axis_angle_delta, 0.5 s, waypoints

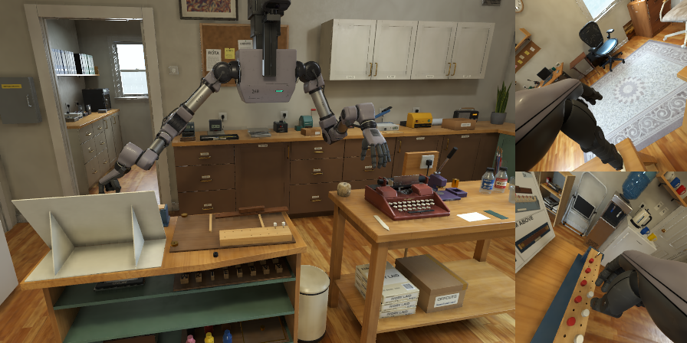R 331 -731 977, -1 1 -100, -17 -99 -1, 21, tips 15 29 125, 22 67 125, 5 63 126, -11 40 66, -27 38 59. L 489 350 1126, 0 0 -100, -100 0 0, 96, tips 15 12 123, 26 -105 124, 5 -106 125, -16 -106 122, -40 -102 103. Base. Camera 1639 -333 1478, -94 17 -30, 18 98 -1

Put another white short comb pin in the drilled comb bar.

right position: -2.5 5.5 3.8; rotation: 0.84 0.55 0.00 0.5; gripper: 1.9; thumb: 0.0 0.1 0.0; index: 0.0 -0.2 0.0; middle: 0.0 -0.1 0.0; ring: 0.0 0.0 0.0; little: 0.0 0.0 0.0
left position: -0.1 0.0 0.0; rotation: 0.94 0.27 0.21 0.1; thumb: 0.0 0.0 0.0
